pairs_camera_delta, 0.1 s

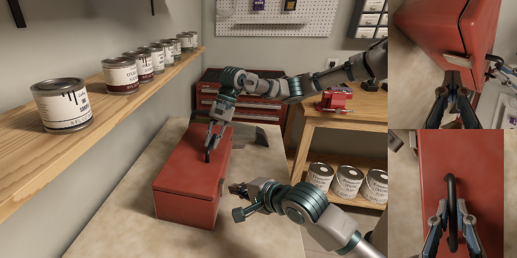R 57 47 734, -30 94 17, -94 -32 13, 13. L 116 169 636, -47 10 88, -29 -95 -5, 0. Camera 570, -2 -88 -48

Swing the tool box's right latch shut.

R: position x=+4 y=+11 z=+5 rotation rx=+0.7 ry=+0.4 rz=-1.5 grip=-13 | L: position x=+29 y=-4 z=+21 rotation rx=+0.0 ry=+2.7 rz=+1.4
